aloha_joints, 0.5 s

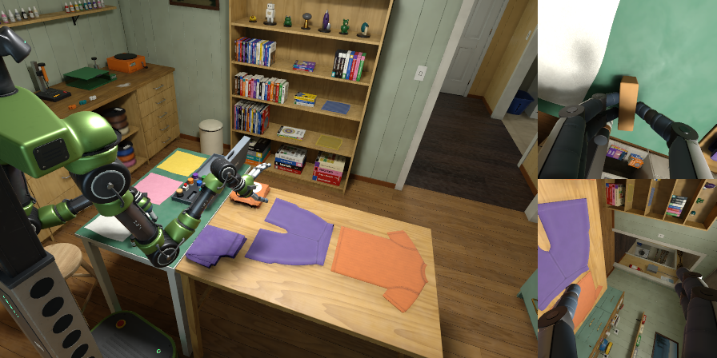R joints 18 12 123 -13 -100 -20, 624 -417 1120, 91 -27 -31, 38 25 89, 126, tips 0 -75 146, 12 74 147, -12 74 147. L joints -28 -16 122 21 -71 147, 356 33 861, 0 0 -100, 50 -87 0, 17, tips 0 17 145, 12 -17 146, -12 -17 146. Torso joints 658. Base. Camera -300 -907 1895, 72 37 -58, 50 -87 6
[-0.487, -0.287, 2.128, 0.369, -1.245, 2.569, 0.14, 0.000, 0.017, 0.145, 0.012, -0.017, 0.146, -0.012, -0.017, 0.146, 0.311, 0.205, 2.144, -0.218, -1.753, -0.342, 1.00, 0.000, -0.075, 0.146, 0.012, 0.074, 0.147, -0.012, 0.074, 0.147, 0.658, 0.000, 0.000, 0.000]

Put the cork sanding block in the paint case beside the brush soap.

[-0.437, -0.186, 2.171, 0.393, -1.403, 2.564, 0.02, 0.000, 0.007, 0.141, 0.012, -0.010, 0.144, -0.012, -0.008, 0.143, 0.311, 0.205, 2.143, -0.218, -1.753, -0.341, 1.00, 0.000, -0.075, 0.146, 0.012, 0.074, 0.147, -0.012, 0.074, 0.147, 0.658, 0.000, 0.000, 0.000]
